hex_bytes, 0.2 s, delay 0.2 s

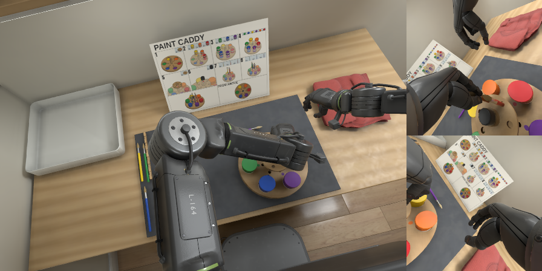R 285 718 382, 0 100 0, -54 0 84, 20, tips 12 23 104, 20 56 106, 6 56 105, -8 33 55, -18 32 50. L 184 741 288, -3 100 1, -12 0 -99, 0, tips 13 -30 105, 20 -40 105, 5 -45 105, -9 -35 49, -18 -34 45. Base. Camera 894, -8 91 40, 100 9 0

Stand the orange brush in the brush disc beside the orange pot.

800800800800800800BDC800800800800800800800800800800800800800800800800800800800800800FF3800800800800800800800800800800800800800800800800800800
